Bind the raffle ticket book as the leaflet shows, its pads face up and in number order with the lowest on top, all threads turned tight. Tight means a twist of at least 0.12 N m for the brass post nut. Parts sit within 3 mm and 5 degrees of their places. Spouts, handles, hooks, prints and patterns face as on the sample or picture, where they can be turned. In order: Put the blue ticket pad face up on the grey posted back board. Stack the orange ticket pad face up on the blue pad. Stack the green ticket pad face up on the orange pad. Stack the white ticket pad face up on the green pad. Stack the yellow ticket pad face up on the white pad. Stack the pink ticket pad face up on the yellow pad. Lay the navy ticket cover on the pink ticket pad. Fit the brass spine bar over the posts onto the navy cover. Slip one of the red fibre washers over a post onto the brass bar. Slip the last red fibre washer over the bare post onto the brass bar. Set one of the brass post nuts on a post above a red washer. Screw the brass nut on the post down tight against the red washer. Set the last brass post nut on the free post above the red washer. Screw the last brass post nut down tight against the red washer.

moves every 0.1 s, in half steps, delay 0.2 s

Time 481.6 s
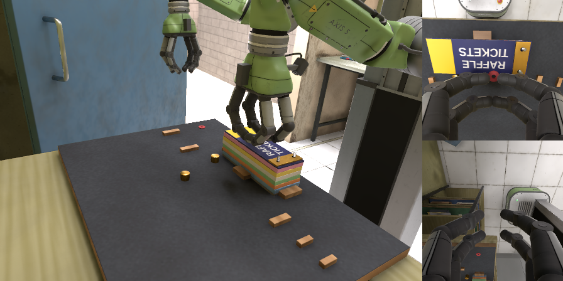C526 R482554484508599488583500556023t518480647i518520647m482520647r482480647e552514489 L525558372500600501551501414009t518513631i518488631m482494630r482506630e595518394

L513514482498500501500
L507510494
hold
hold
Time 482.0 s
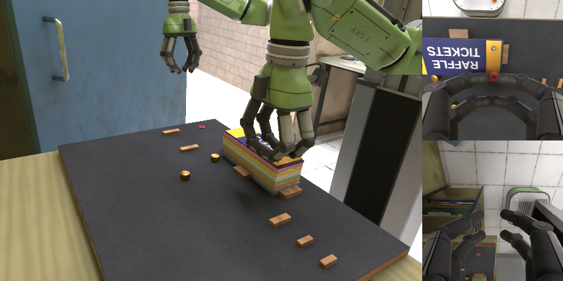C526 R482554484507599488583500556023t518480647i518520647m482520647r482480647e552514489 L529560364500600500551500414009t518513631i518488631m482494630r482506630e598519391

hold
L502502501
L501506502
L500510500
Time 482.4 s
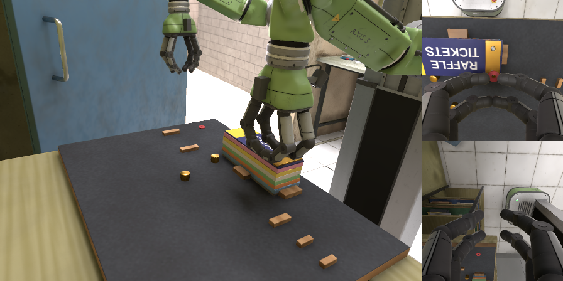C526 R482554484507599488583500556023t518480647i518520647m482520647r482480647e552514489 L529560364500600500551500414009t518513631i518488631m482494630r482506630e598519392

L502510499
L502510499
L502512501
hold
